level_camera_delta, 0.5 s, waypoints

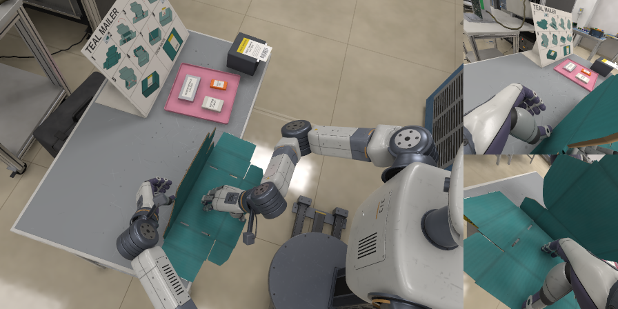R 48 979 289, 1 100 3, -95 0 31, 96, tips 15 -12 123, 21 106 124, 4 111 124, -13 107 122, -28 104 102. L -106 900 332, 58 68 44, 67 -9 -73, 29, tips 15 -22 126, 21 -66 125, 4 -66 125, -12 -67 122, -27 -69 109. Base. Camera 994, 6 89 44, 100 -7 0

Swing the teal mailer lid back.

R503511498498498494494t501500500i500500500m503481503r500500500 L545537500479526515501t500500500i500500500m500500500r500500500l500500500 B500500500
